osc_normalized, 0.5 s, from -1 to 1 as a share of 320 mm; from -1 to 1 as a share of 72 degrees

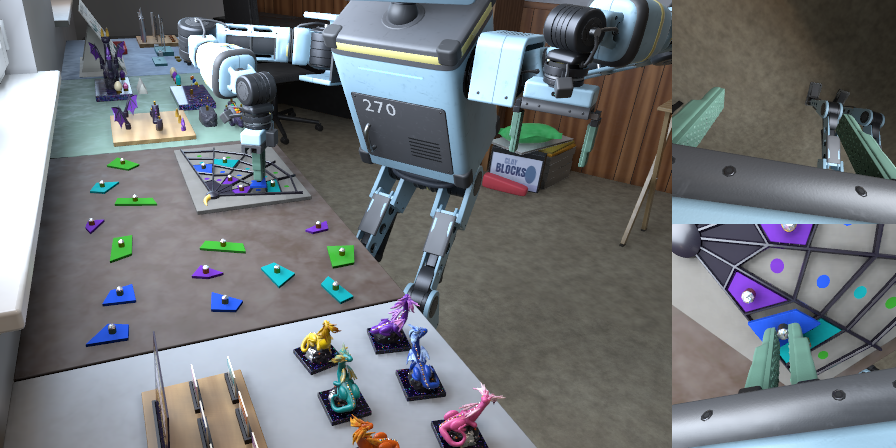R 398 -215 854, -1 0 -100, -92 -39 1, 11. L 368 429 1050, 0 0 -100, 0 -100 0, 110. Base. Camera 1369 626 1388, -75 -48 -46, -55 84 3

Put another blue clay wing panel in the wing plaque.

[0.002, -0.002, -0.049, 0.000, 0.000, 0.000, 0.86, 0.000, 0.000, 0.000, 0.000, 0.000, 0.000, -1.00, 0.000, 0.000, 0.000]
